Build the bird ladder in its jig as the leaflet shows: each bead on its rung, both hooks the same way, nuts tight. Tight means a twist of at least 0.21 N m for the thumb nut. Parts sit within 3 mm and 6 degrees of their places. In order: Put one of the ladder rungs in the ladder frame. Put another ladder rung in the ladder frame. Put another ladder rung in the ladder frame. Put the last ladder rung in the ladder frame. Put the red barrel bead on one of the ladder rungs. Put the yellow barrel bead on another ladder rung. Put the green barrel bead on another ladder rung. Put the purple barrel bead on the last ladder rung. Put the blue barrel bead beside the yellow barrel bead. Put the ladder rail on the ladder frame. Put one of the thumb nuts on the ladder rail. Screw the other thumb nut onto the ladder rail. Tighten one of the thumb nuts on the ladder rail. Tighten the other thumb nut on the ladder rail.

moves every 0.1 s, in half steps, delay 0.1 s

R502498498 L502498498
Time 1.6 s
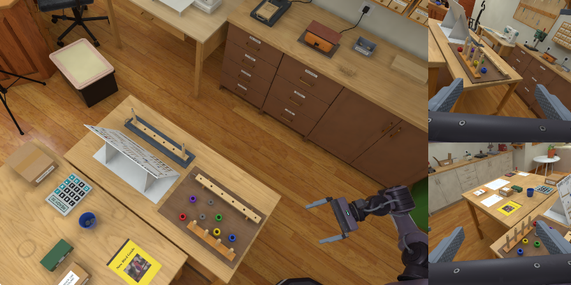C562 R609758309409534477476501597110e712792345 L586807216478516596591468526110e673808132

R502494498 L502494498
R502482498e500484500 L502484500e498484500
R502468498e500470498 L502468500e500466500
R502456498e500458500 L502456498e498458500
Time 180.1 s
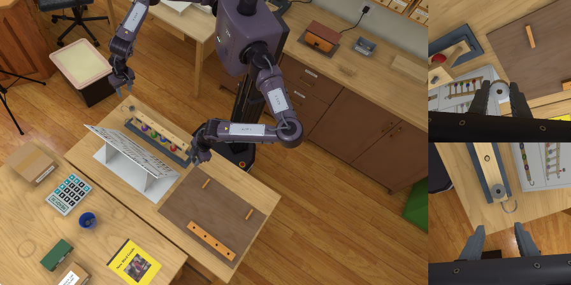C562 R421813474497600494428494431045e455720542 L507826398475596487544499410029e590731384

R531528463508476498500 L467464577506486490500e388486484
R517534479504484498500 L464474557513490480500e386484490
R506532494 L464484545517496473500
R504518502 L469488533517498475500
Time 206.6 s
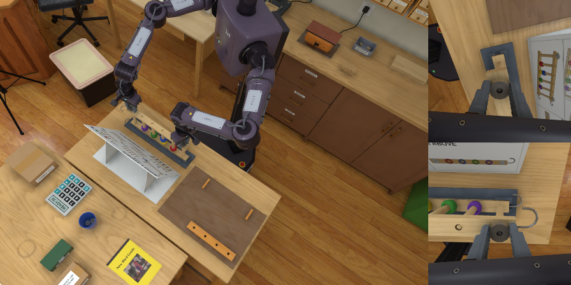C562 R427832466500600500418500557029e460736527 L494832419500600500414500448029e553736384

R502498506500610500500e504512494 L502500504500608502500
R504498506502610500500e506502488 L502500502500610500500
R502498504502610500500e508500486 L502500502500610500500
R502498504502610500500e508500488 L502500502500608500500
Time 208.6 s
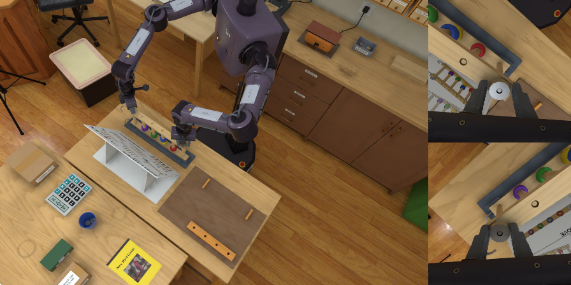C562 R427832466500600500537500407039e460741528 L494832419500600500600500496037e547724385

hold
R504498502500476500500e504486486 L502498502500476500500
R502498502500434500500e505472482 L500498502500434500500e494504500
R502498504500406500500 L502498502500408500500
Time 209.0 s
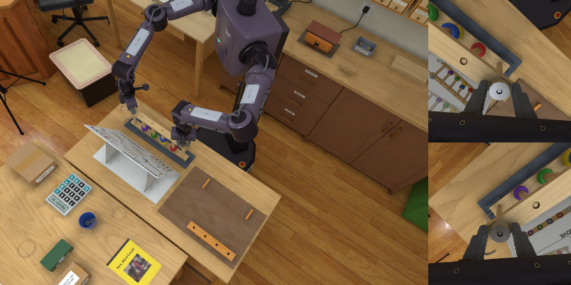C562 R427832466500600500550500414037e460737527 L494832419500600500600500510037e548725385

R504498504500398500500 L502498502500400500500
R504498506500398500500 L502498504500398500500
R504498506500396500500 L502498504498398500500
R502498504498396500500 L502498502498398500500e496512500
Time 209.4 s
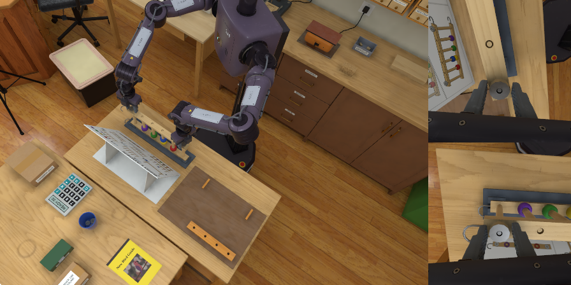C562 R427832466500600500596500474037e460733526 L494832419500600500565500576037e549728384

R502500504498396500500 L500498502500396500500
R502498504500396500500 L500498502500396500500
R504498504500398500500e508494488 L502500502500398500500e496510498
R502498502500396500500e506504488 L502498502500398500500
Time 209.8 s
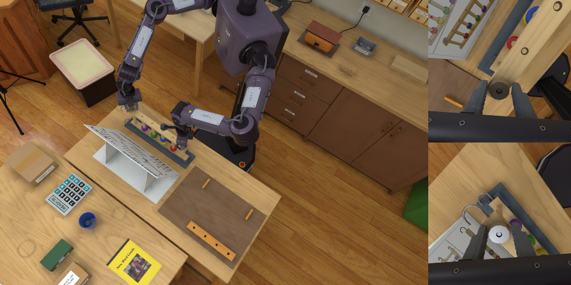C562 R427832466500600500591500542037e461729525 L494832419500600500502500600037e550730384

R502500504500396500500e504508490 L502498504500398500500
R502498504498398500500e502502494 L502498504498398500500
R502498506498398500500e500504496 L502498502498398500500
R502498504500396500500e504508490 L500498504500398500500
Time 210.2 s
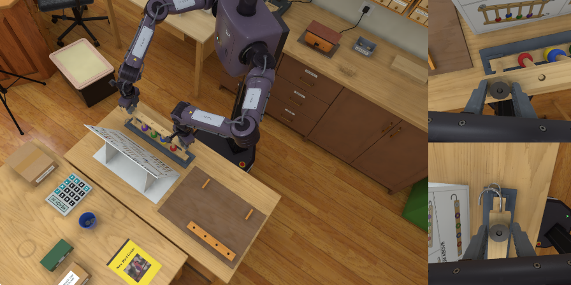C562 R427832466500600500525500597037e461728525 L494832419500600500424500565037e551732384

R502498504500396500500e504510490 L502500502500398500500
R502496502498396500500e502504494 L502498502500398500500
R502498504498398500500e504500494 L500498502500398500500
R504500504500396500500e506508490 L502500502500398500500
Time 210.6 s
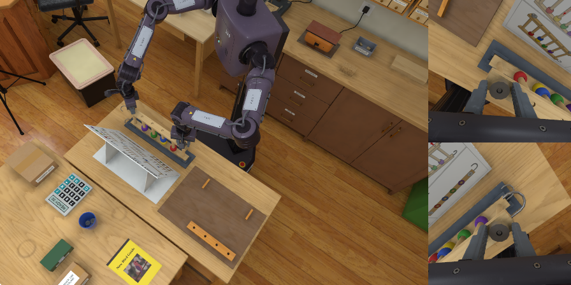C562 R427832466500600500457500590037e461728525 L494832419500600500400500503037e552734384

R502498504500396502500e504506492 L502498502500398500500
R502500504498396500500e502506494 L502498504500398500500
R502498504498396500500e502504496 L502498504500398500500
R502498504500396500500e504506490 L502498504500398498500
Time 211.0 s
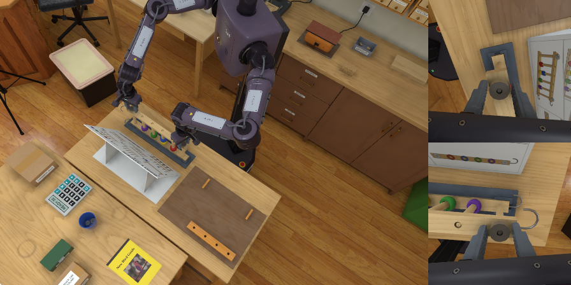C562 R427832466500600500403500523037e461728525 L494832419500600500434500425037e553737383

R502498504500398500500e504508490 L502498502500398498500
R502498504500420500500 L502498502500420500500
R502498504500462500500e502510492 L500498502498462500500
hold
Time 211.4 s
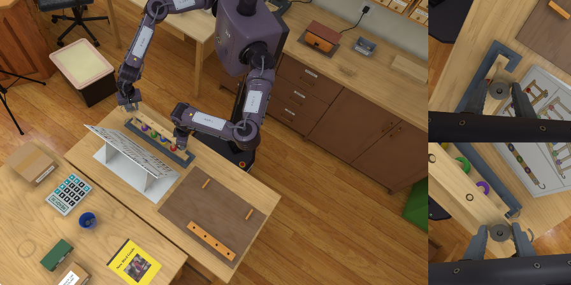C562 R427832466500600500407500463037e461728525 L494832419500600500490500401037e554738384

L500498504500500500500
hold
R502498504500500500463 L504498502500500500463
L504498502
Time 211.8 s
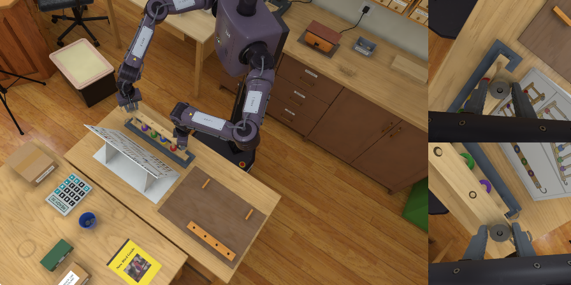C562 R427832466500600500409500459037e461729525 L494832419500600500494500400037e553738384

R504498504
hold
hold
hold
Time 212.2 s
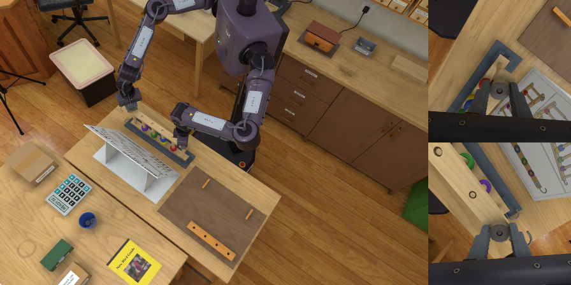C562 R427832466500600500409500459029e461729525 L494832419500600500494500400029e553738384

R502498504500522500500 L500498504500522500500
R502498504500560500500 L500498504500562500500
R502498504500586500500 L500498504500588502500
R502498504500592500500 L502498504500594502500e492488502
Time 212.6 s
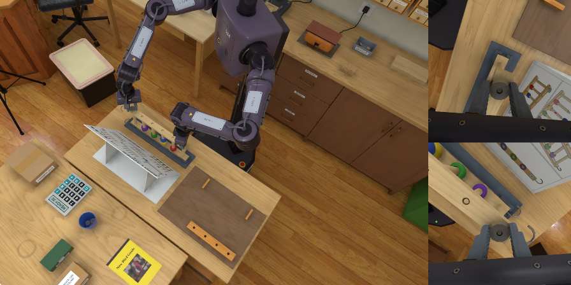C562 R427832466500600501401500487029e461730525 L494832419500600500464500407029e553738384

R502498504500594500500 L502498504500596500500
R502498504500594502500 L502498504500596500500
R502498504500594502500 L502498504500596500500
R502498504500594500500 L502498504500596500500
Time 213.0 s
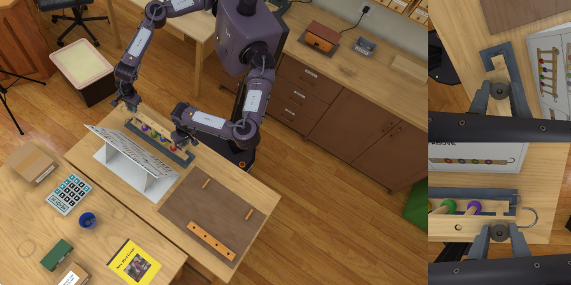C562 R427832466500600500417500556029e460735527 L494832419500600500411500454029e553736384

R502498504500594500500 L502498504500596500500e490490502
R502498504500594502500e504510492 L502498504500596500500
R502498504500594502500e504502492 L502498504500596500500
R502498504500594500500 L502498504500596500500
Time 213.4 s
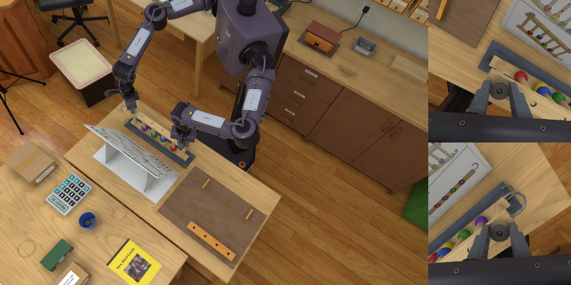C562 R427832466500600500483500598029e460738528 L494832419500600500406500534029e551733384

R502498504500594500500e504502488 L502498504500596500500
R502498506500594500500e504496488 L502498504500596500500
R502498506502594500500e508500488 L502498504500596500500
R502498506502594500500e507500484 L502498504500596500500
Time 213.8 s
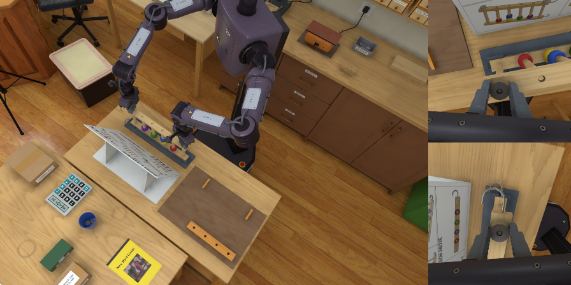C562 R427832465500600500552500586029e460738528 L494832419500600500453500588029e550731384

R502498506502594500500 L502498504500596500500
R502498506500594500500e504504490 L502498504500596500500e490486502
R502498506500594500500e504500490 L502498504500596500500
R502498506500594500500e504502488 L502498504500596500500
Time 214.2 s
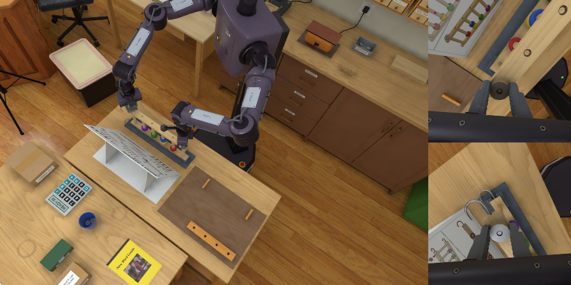C562 R427832465500600500592500539029e460739528 L494832419500600500515500599029e550730384

R502498506500586500500 L502498502500586500500
R502498506500568498500e505502484 L502498502500570500500
R502498506500546498500 L502498502500544500500
R502498504500522500500 L502498504500520500500
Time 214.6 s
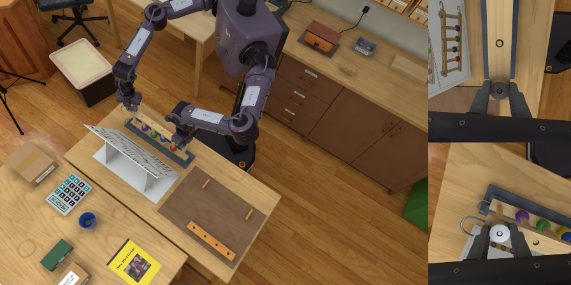C562 R427832466500600500599499484030e460739528 L494832419500600500567500574027e549727384

hold
hold
L502498504500514500500
L502498504500526500500
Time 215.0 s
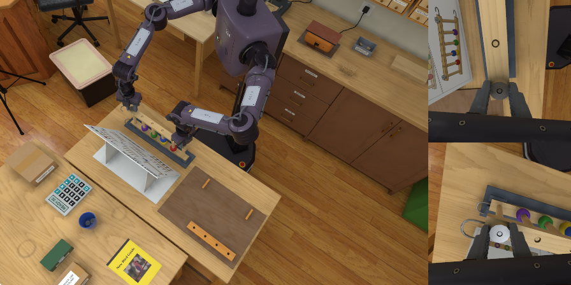C562 R427832466500600500598500478029e460739528 L494832419500600500573500569027e549727384

L502498504500520500500
hold
hold
R502498504500500500511 L502498504500502500513
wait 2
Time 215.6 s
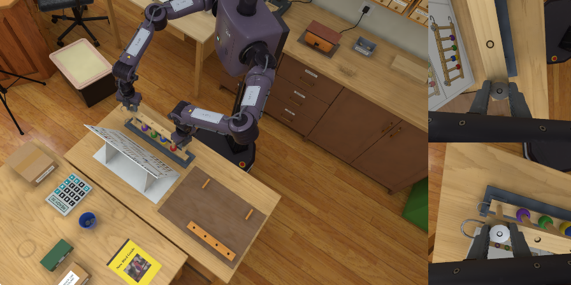C562 R427832466500600500598500478029e460739528 L494832419500600500578500563027e549727384

hold
hold
hold
R504496504500500500510 L502496500500502500510
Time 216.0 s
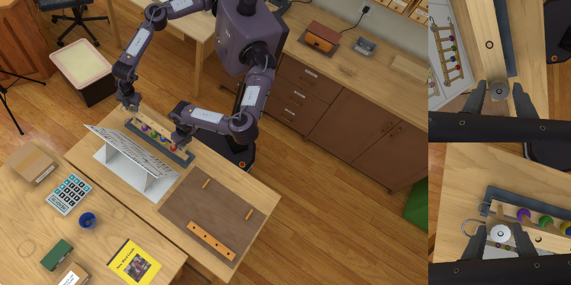C562 R427832466500600500597500478040e460739528 L494832419500600500578500562040e549727384

R504486502e504488492 L502486500
R504472502e500474496 L502472502
R504450506496500504500e487462518 L504452504498500504500e512478498
R506436510492498510510e479450541 L508436506494500510510
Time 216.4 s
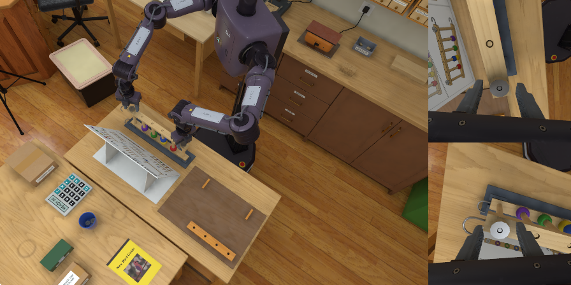C562 R427829465500600500597500478050e460736528 L494830419500600500579500561050e550726384

R510442514487498516500e476454563 L512440510489500518500e538480491
R515456517481500519500 L518456511487500524500
R517462517479500521500 L518462511487500528500
R514464512479500519500 L514464508489500526500
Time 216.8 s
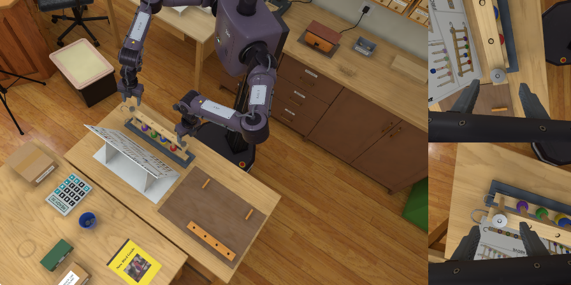C562 R429817468487598488597510478060e453725547 L497817420485599492578517561060e563722382

R512476508486500514500 L510476506491498518500
R506484506490502508500 L506486504494498512500
R502492504 L502494502
R500498504500500502500
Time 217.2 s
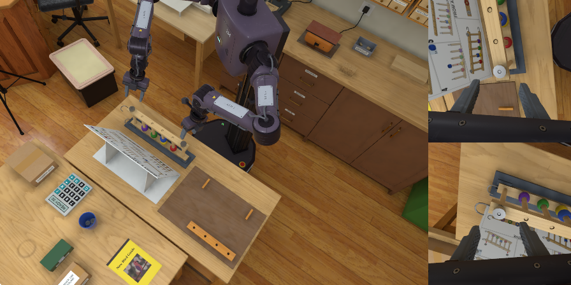C562 R431812469478595479596517476060e452724555 L499812421472595487574530560060e568723381

hold
hold
hold
hold
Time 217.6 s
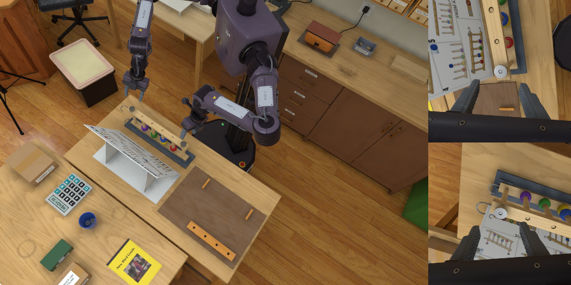C562 R431812469477595479595518476060e452724555 L498812421472595487574530560060e568723381

L504498504
hold
hold
hold
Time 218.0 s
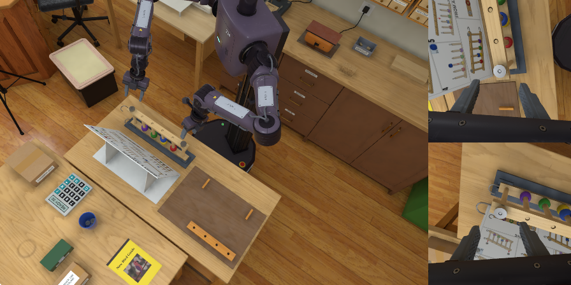C562 R431812469477595479595518476060e452724555 L499812421472595487574530560060e568723381

hold
hold
hold
hold
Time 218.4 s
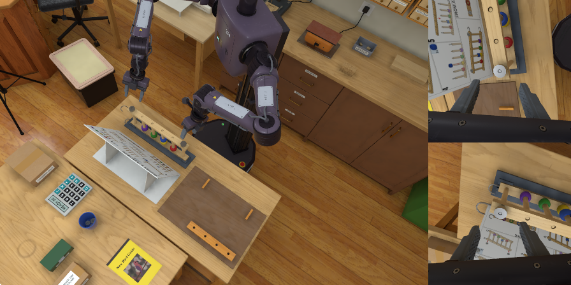C562 R431812469477595479595518476060e452724555 L499812421472595487574530560060e568723381

R502498502
hold
hold
hold
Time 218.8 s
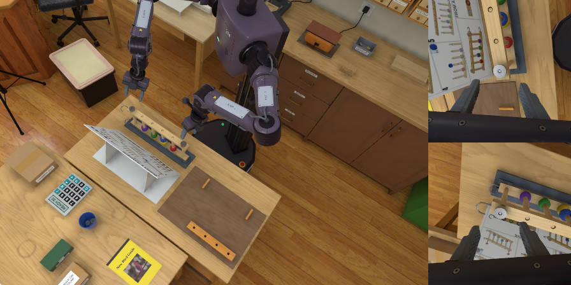C562 R431812469477595479595518476060e453724555 L499812421472595487574530560060e568723381

done
